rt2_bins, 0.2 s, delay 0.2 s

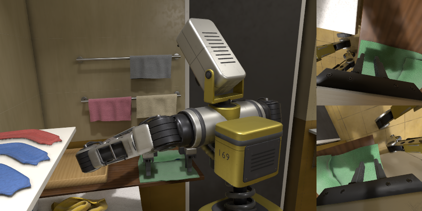R 302 -28 38, 1 0 -100, -95 30 -1, 28. L 362 156 38, 1 0 -100, 96 -29 1, 28. Base. Camera -528 501 571, 89 -41 -23, -42 -91 -3

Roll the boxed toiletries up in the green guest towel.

0 128 128 128 128 128 128 189 128 128 128 128 128 128 189 128 128 128
